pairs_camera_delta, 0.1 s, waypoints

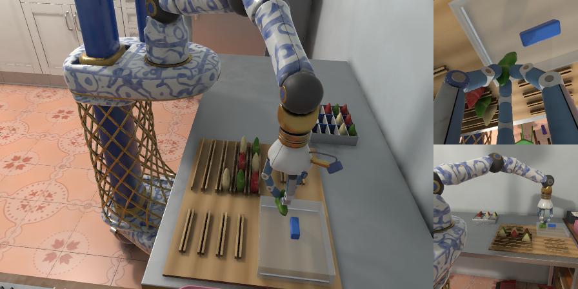R 148 111 752, -1 81 59, -85 30 -43, 12, tips 0 -15 146, 12 7 147, -12 6 147. Base. Camera 629, 2 -80 -60

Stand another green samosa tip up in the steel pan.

position x=+0 y=-3 z=-2 rotation rx=+0.2 ry=+0.0 rz=+0.0 grip=-12 thumb thumb_x=+0 thumb_y=+3 thumb_z=-1 index index_x=-4 index_y=-3 index_z=-2 middle middle_x=+3 middle_y=-2 middle_z=-2 | base forward=+0 left=+0 turn_left=+0.0
